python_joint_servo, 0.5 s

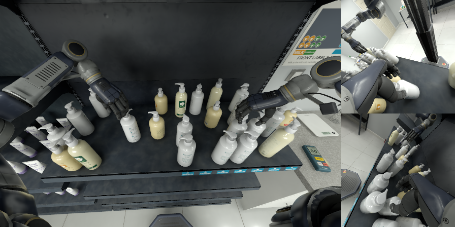R joints 82 101 -85 91 135 -79 -67, 412 -323 220, 0 0 -100, 27 96 0, 48, tips 15 15 124, 21 78 125, 4 78 125, -13 79 122, -28 81 109. L joints 41 94 -80 62 127 -107 -94, 485 207 220, -1 0 -100, 58 82 -1, 48, tips 15 -15 124, 21 -79 126, 4 -78 125, -13 -79 121, -27 -81 110. Torso joints 833. Base. Camera 114 -4 595, 69 -4 -72, -5 -100 0
right.servo_j([1.435, 1.766, -1.492, 1.586, 2.358, -1.374, -1.172])
right.gripper.move(0.048)
right.move_thumb(0.015, 0.015, 0.124)
right.move_index(0.021, 0.078, 0.125)
right.move_middle(0.004, 0.078, 0.125)
right.move_ring(-0.013, 0.079, 0.122)
right.move_little(-0.028, 0.081, 0.109)
left.servo_j([0.709, 1.637, -1.389, 1.084, 2.209, -1.868, -1.639])
left.gripper.move(0.048)
left.move_thumb(0.015, -0.015, 0.124)
left.move_index(0.021, -0.079, 0.126)
left.move_middle(0.004, -0.078, 0.125)
left.move_ring(-0.013, -0.079, 0.121)
left.move_little(-0.027, -0.081, 0.110)
torso.move(0.833)
base.move(0.000, 0.000, 0.000)

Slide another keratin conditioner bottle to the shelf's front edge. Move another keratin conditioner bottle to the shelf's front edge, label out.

right.servo_j([1.600, 1.795, -1.497, 1.673, 2.176, -1.074, -0.648])
right.move_thumb(0.015, 0.015, 0.125)
right.move_index(0.022, 0.078, 0.125)
right.move_middle(0.004, 0.077, 0.125)
right.move_ring(-0.013, 0.078, 0.122)
left.servo_j([0.550, 1.650, -1.404, 0.932, 2.187, -1.898, -1.715])
left.gripper.move(0.049)
left.move_middle(0.004, -0.078, 0.126)
